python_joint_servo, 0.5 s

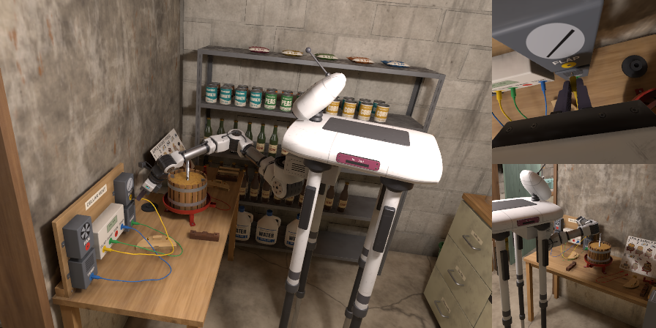R joints 31 104 -98 99 74 -59 -121, 859 194 201, 54 16 -82, 29 -96 0, 12. Torso joints 633. Base. Camera -39 1241 993, 33 -85 -41, -92 -39 9
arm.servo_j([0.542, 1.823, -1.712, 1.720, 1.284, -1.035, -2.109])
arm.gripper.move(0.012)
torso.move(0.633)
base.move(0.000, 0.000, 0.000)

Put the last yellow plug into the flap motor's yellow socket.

arm.servo_j([0.502, 1.813, -1.711, 1.645, 1.305, -1.041, -2.153])
arm.gripper.move(0.000)
